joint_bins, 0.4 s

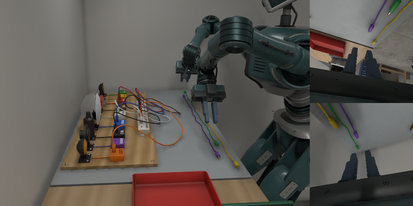R joints 114 53 -125 126 -105 105 -22, 375 -348 117, 6 -64 -76, 100 3 6, 18. L joints 114 31 -122 125 -83 104 6, 334 243 118, -5 65 -76, -99 -15 -7, 18. Torso joints 353. Base. Camera 514 1242 494, 1 -95 -30, -100 -1 0

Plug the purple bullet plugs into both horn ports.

121 127 108 131 108 126 125 42 112 112 120 128 124 129 132 42 128 128 128 128
